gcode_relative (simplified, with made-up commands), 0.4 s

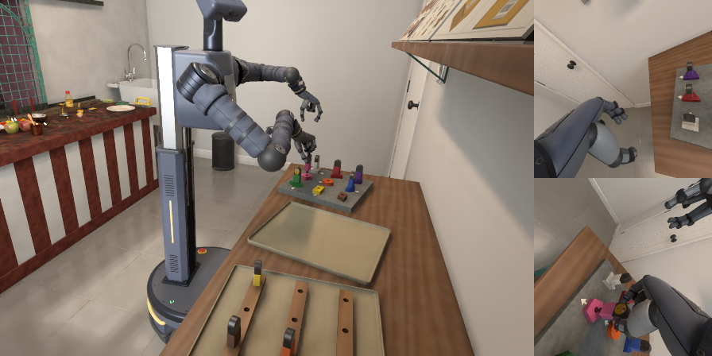R 433 120 114, 41 -15 -90, 36 93 0, 12, tips 15 29 124, 15 66 125, 7 45 63, -10 43 56, -22 42 51. L 418 330 242, 0 0 -100, -92 -38 0, 51, tips 15 -13 124, 24 -79 125, 6 -80 125, -10 -40 66, -21 -39 60. Base. Camera 464 -1286 597, -13 91 -39, 98 17 5

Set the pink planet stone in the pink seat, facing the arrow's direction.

T1 G91 G1 X0.2 Y0.8 Z-12.5 A0.0 B0.0 C0.0 S0.0
T2 G91 G1 X0.0 Y0.0 Z0.0 A0.0 B0.0 C0.0 S51.6
